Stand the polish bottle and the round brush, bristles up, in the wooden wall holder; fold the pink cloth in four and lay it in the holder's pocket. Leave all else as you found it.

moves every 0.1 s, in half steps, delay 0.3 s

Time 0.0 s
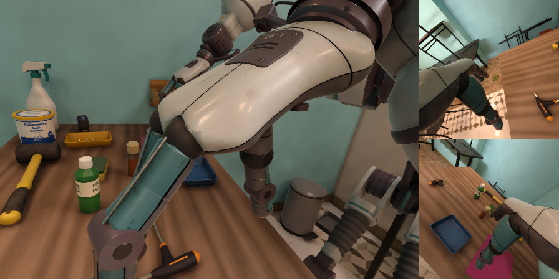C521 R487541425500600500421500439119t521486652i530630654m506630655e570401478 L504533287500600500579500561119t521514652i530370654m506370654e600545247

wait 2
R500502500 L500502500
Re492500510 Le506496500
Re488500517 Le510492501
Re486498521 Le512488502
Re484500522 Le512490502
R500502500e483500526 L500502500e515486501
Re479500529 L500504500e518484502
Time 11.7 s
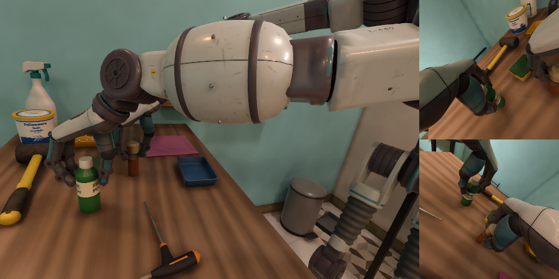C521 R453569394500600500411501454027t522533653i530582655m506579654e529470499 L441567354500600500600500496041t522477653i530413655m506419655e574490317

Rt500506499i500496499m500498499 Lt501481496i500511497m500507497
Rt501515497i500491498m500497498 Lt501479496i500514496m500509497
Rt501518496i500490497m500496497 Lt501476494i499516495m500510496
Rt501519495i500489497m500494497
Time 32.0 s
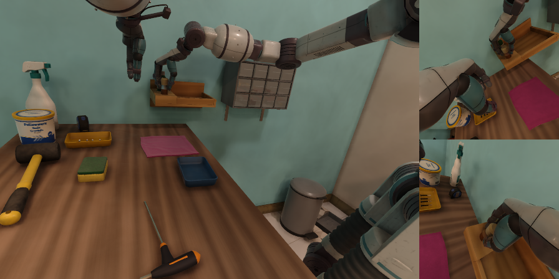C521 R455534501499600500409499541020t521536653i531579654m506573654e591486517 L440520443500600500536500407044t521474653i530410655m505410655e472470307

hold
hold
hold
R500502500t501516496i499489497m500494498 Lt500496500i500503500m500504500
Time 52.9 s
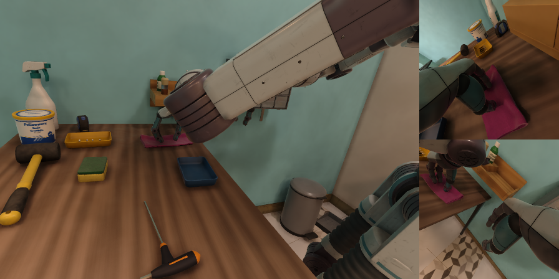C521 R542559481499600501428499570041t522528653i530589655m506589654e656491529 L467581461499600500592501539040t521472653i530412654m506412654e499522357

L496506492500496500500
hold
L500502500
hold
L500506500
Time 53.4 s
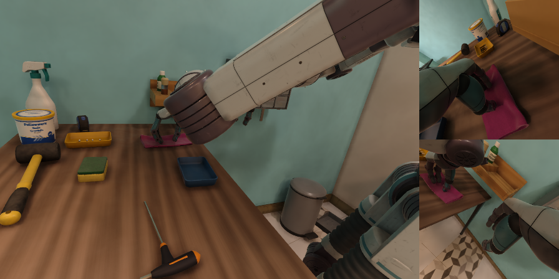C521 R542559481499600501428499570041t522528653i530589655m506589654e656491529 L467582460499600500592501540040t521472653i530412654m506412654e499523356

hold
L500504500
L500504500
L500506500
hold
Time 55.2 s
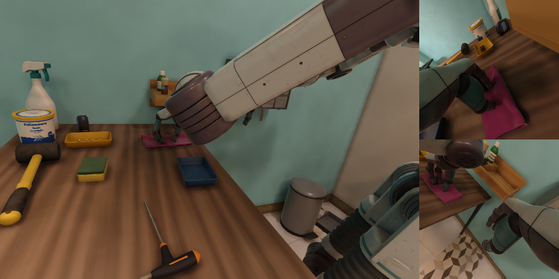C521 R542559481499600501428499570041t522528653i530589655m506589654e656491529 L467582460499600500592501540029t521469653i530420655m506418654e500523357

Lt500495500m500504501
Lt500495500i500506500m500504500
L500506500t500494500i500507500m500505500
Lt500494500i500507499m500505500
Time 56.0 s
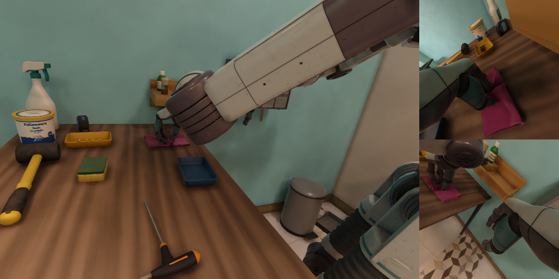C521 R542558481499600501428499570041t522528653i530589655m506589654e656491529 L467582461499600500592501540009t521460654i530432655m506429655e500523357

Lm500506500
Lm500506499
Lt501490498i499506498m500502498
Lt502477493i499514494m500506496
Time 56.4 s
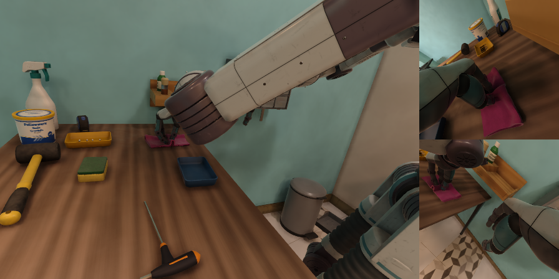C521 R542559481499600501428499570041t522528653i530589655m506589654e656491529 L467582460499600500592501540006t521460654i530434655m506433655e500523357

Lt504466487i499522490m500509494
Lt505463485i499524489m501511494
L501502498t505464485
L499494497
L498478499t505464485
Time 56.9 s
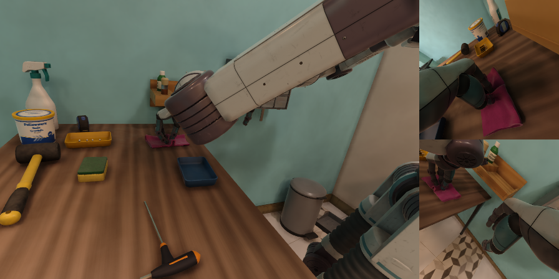C521 R542559481499600501428499570041t522528653i530589655m506589654e656491529 L467582461499600500592501540002t520458653i527435655m505436654e500523357

L500456500i500524489m500511495
L500438500500506500500
L500430500501512498500e474472489
L500428500501520498500m501511494e468466482
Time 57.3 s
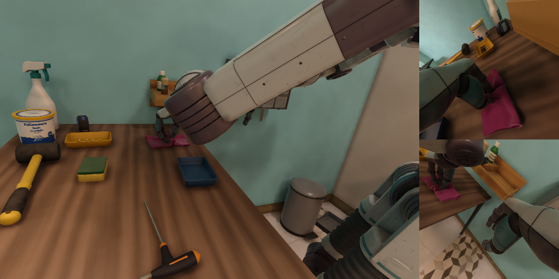C521 R542558481499600501428499570041t522528653i530589655m506589654e656491529 L467579460499600500592501540002t521457653i529435655m507435654e499522356

L498430499498528499500t505463485i500525489
L501436498498534499500
L498444499501534498500
L500456500501528498500m501511494
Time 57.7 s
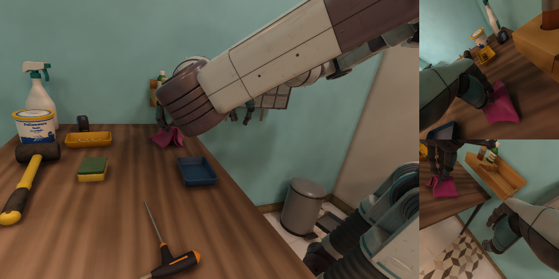C521 R542558481499600501428499570041t522527653i530589655m506589654e656491529 L467565461499600501595500530001t521457654i529435655m505436654e493516353

L500472500501518498500t504463484
L502484501501510498500i500526488
Lm502511495
hold
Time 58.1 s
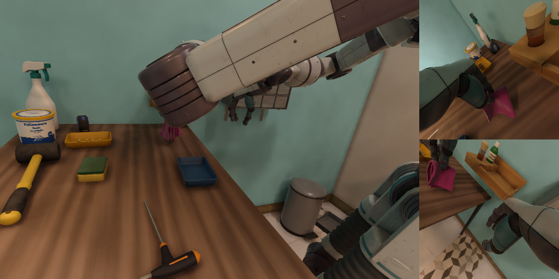C521 R542558481499600501428499570041t522527653i530589655m506589654e656491529 L467554460500600500600500509000t522457654i528435655m505437654e489511348

Lt504462484
hold
L500500500
hold
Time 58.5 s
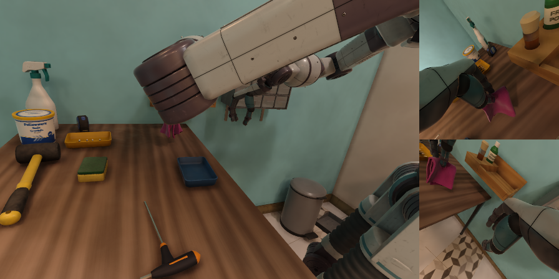C521 R542559481499600501428499570041t522528653i530589655m506589654e656491529 L467553460500600500600500507000t522457654i529436655m505438654e488511347

hold
hold
hold
hold
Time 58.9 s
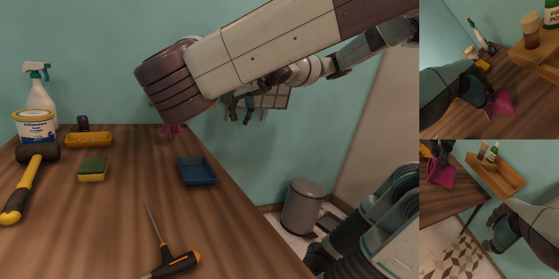C521 R542558481499600501428499570041t522528653i530589655m506589654e656491529 L467553460500600501600500507000t522457654i529436655m505438654e488511347

hold
hold
hold
hold
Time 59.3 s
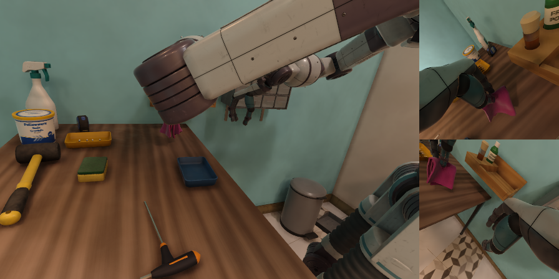C521 R542558481499600501428499570041t522528653i530589655m506589654e656491529 L467553460500600501600500507000t522457654i529436655m505438654e488511347

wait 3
L504498501500506500500
L507494505501510503500
L514488509502518505500e491488490
L523484514504524506500e490486486
L529482519506532508500e489486482
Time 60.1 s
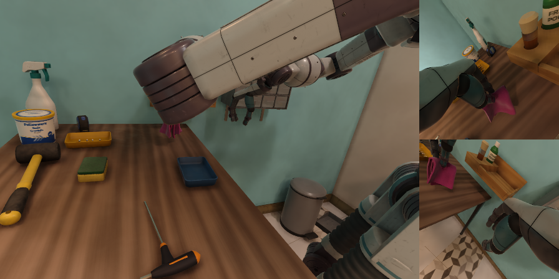C521 R542559481499600501428499570041t522528653i530589655m506589654e656491529 L467552461500600501600500503000t522457654i529436655m505439654e488511346

L533480522506536508500
L533478522506538508500
L533476522507540509500
L533476522507540509500i499527488m502510495
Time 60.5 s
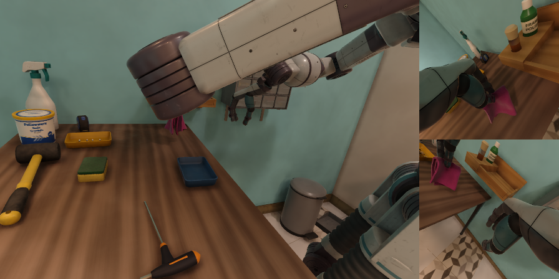C521 R542559481499600501428499570041t522528653i530589655m506589654e656491529 L473549465494600504598506483000t523457654i529435655m505439654e486508343

L531478521507540509500e488484475
L533478522508538507500t502462484e487482476
L531478521508538507500
L533476522507540509500m502510495
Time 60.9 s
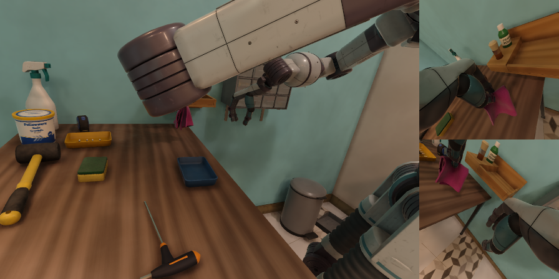C521 R542559481499600500428499570041t522528653i530589655m506589654e656491529 L479544470489599510589514457000t524457654i529436655m505440654e484505339

L533476522507540509500
L533476522507540509500
L529478519506538506500e488478481
L531478521506540506500m500510494e487474483
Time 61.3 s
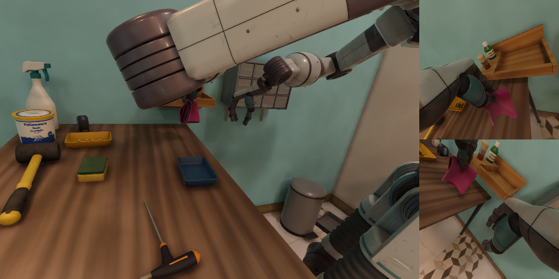C521 R542559481499600501428499570041t522528653i530589655m506589654e656491529 L485539475487597518573522435000t525457654i529435655m506440654e482502335

L530476523508540507500e488476485
L527480524508536507500e491478490
L521482526506532506500e490480499
L510486537504526506500e493482514
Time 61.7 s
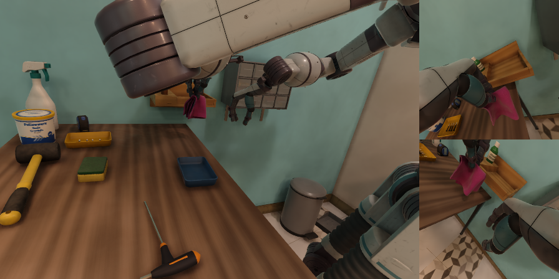C521 R542558481499600501428499570041t522528653i530589655m506589654e656491529 L492534479487596526551529419000t525457654i529435656m505441654e480498333

L499494546503518503500e495488528
L487500555e499492540
L480504559502504501500e503494547
L478504562
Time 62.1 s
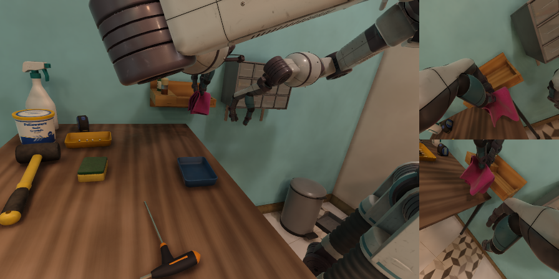C521 R542558481499600501428499570041t522528653i530589655m506589654e656491529 L495532487488594531534533412000t526456654i529435656m505442653e478494335

L476504562
L477508560
L480512559
L481514555
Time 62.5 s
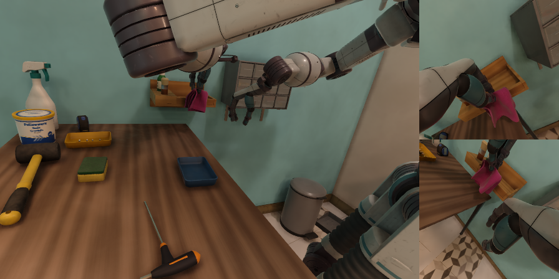C521 R542559481500600501428499570041t522528653i530589655m506589654e656491529 L490533501488594531533534412000t526456654i529435656m505442653e479493346

L480518552e510498546
L480518550
L482520551
L483520549
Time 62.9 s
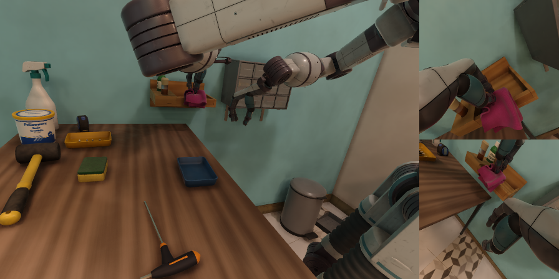C521 R542559481500600501428499570041t522528653i530589655m506589654e656491529 L486535511488594531533534412000t526456654i529435656m505442653e481493356

L484518547
L482516545
L484516541
L487518538
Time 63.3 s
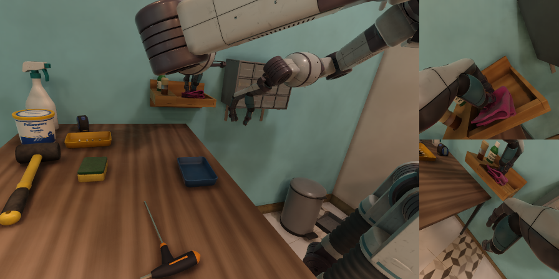C521 R542559481500600501428499570041t522528653i530589655m506589654e656491529 L482540521488594531533533412000t526456654i529435656m505442653e484493366

L487518536
L488516534e512496532
L488514530
L491512520
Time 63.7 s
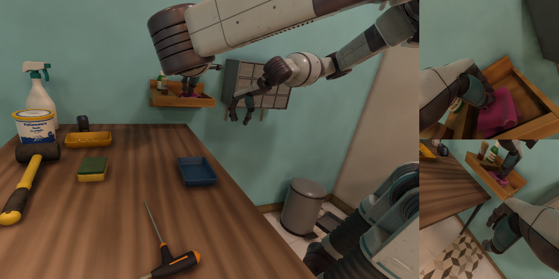C521 R542559481500600501428499570041t522528653i530589655m506589654e656491529 L479543529488594531533534412000t526456654i529435656m505442653e487493373

L496510511
L498508506
hold
hold
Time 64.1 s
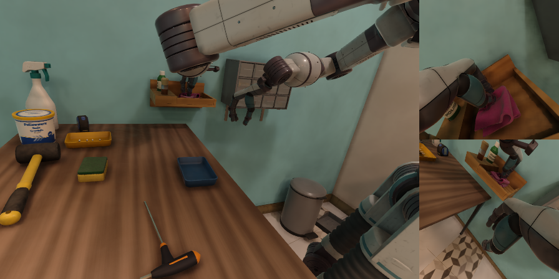C521 R542558481499600501428499570041t522528653i530589655m506589654e656491529 L478544533488594532533534412000t526456654i529435656m505442653e488492378

hold
L499502502500500500500
hold
hold
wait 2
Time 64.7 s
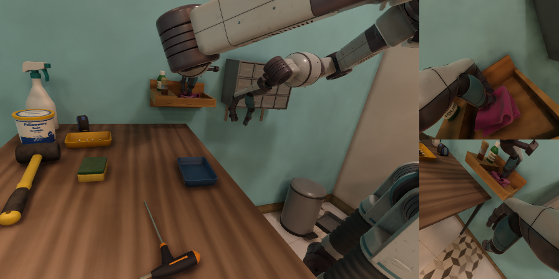C521 R542559481499600501428499570041t522527653i530589655m506589654e656491529 L477544533488594531533534412000t526456654i529435656m505442653e489492379

hold
L500500500
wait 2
L500504500
hold
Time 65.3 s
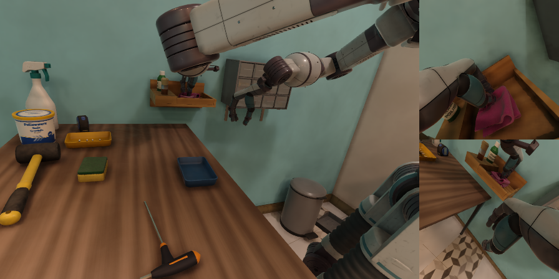C521 R542559481499600501428499570041t522528653i530589655m506589654e656491529 L477544534488594531533534412000t526456654i529435656m505442653e488492379

hold
L500500500
hold
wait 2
Lt500462484
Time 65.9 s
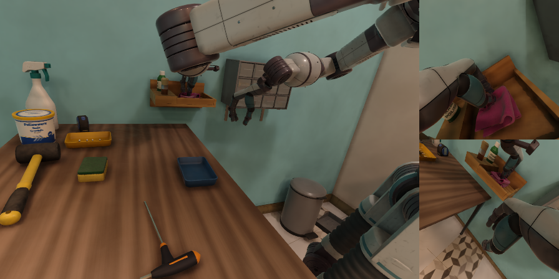C521 R542558481499600501428499570041t522528653i530589655m506589654e656491529 L477544534488594531533534412000t526456654i529435656m505442653e488492378

L500506500t500468487i499522491m502504497
L500512500t497485494i500505496m501492499
L500512500t496502499i500491500m500482501
L500510500t495508499i498487498m500486500
Lt495511500i499488498m501484501
Lt495512500i499490498m501492500
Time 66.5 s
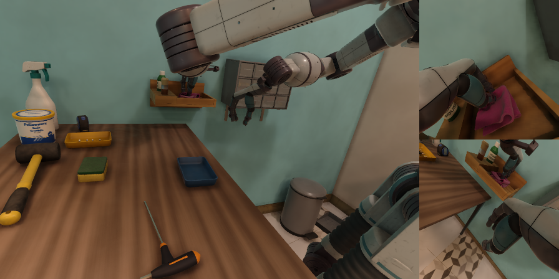C521 R542558481499600501428499570041t522528653i530589655m506589654e656491529 L477545533488594532533534412002t526454653i530430656m505433653e489492378

Lt496511501i500497500m500496501
Li500498501m500499501
Lt500499501i501502500m500501500
L498506499t501489498i500507498m500504498
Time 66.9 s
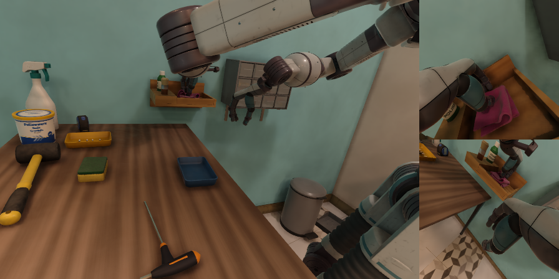C521 R542559481499600501428499570041t522528653i530589655m506589654e656491529 L478545534488594532533534412021t522460651i529418654m506419654e489493378

Lt500504502i500502500m500501500
L497504501t500502501m500501500
L499500502t500497499i500504499m500503499
L500500500t501492498i500508498m500506499
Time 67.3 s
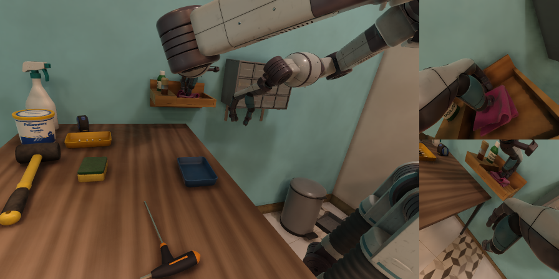C521 R542559481499600501428499570041t522527653i530589655m506589654e656491529 L477545533488594531533534412012t522455651i530423653m506422654e489493378

L501492496t500496499i500505499m500504499
L501482496t500502501i500500501m500501501
L502466494t499505502i500498501
L503456491t499505502i500498501
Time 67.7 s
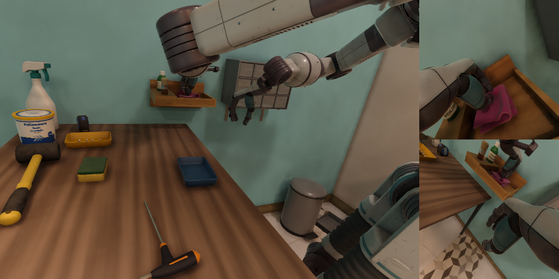C521 R542559481499600501428499570041t522528653i530589655m506589654e656491529 L477544533488594531533534412004t523451650i530427653m506426653e489492378

L505448487t499507502i500498501m500498500
L506446483t500508501i500496501m500496500e481472483
L507452468e476474471
L511460451
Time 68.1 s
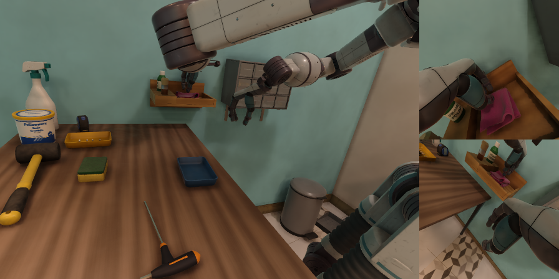C521 R542558481499600501428499570041t522528653i530589655m506589654e656491529 L478536532488594532533534412012t521457652i530424654m506425654e486489376

L516470429501502498500
L521478410501504498500
L523484398498506499500e470496403
L525486392498506499500e472492399
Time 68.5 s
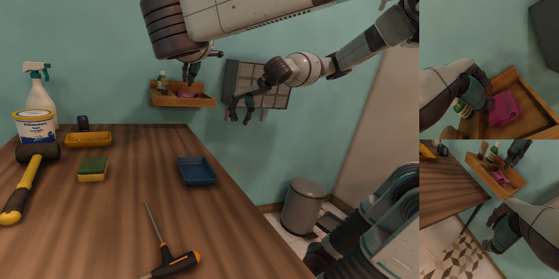C521 R542559481499600500428499570041t522528653i530589655m506589654e656491529 L480527522488594532532534412021t522463653i530421655m506421654e481486367

L525486392e476492398
L526490390499504497500e483496397
L525488392499506497500e487492396
L523486392e491486397
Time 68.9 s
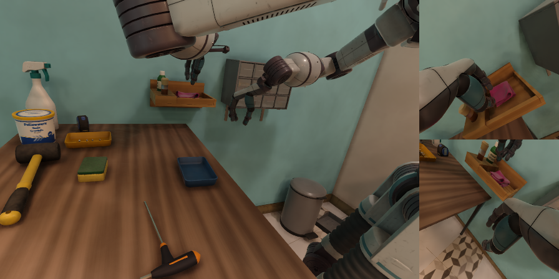C521 R542559481499600500428499570041t522528653i530589655m506589654e656491529 L485524501489594533530535411022t522463653i530421655m506421654e476486346

L523490398498504499500e493486404
L521490410498504499500
R500500500 L517494434
L509494456
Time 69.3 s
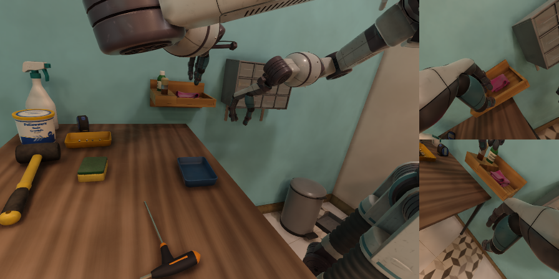C521 R542558481499600500428499570041t522528653i530589655m506589654e656491529 L490521479490594534527535410022t522463653i530421655m506421654e474485326

L505500479499502497500
L501502492
hold
hold
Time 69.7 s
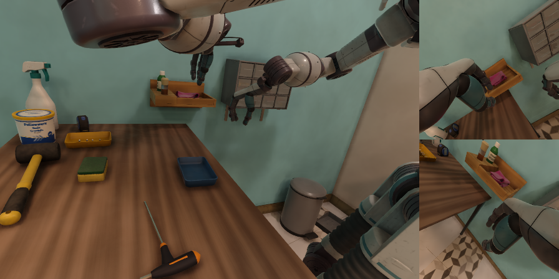C521 R542558481499600501428499570041t522528653i530589655m506589654e656491529 L493519469490594533526535410022t522463653i530421655m506421654e474483315

hold
hold
hold
hold
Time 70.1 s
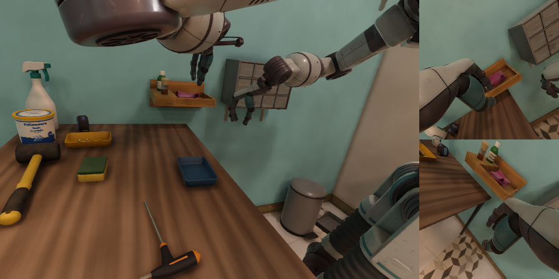C521 R542558481499600501428499570041t522528653i530589655m506589654e656491529 L493520469491594533526534410022t522463653i530421655m506421654e474483315

hold
hold
hold
hold
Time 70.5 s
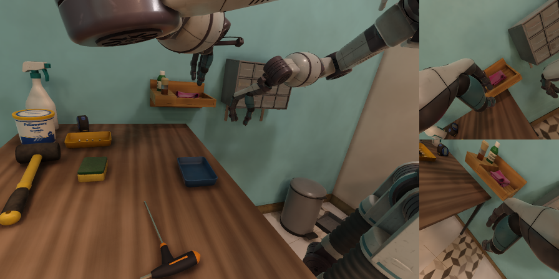C521 R542558481499600501428499570041t522528653i530589655m506589654e656491529 L493520469491594533526534410022t522463653i530421655m506421654e474483315

done
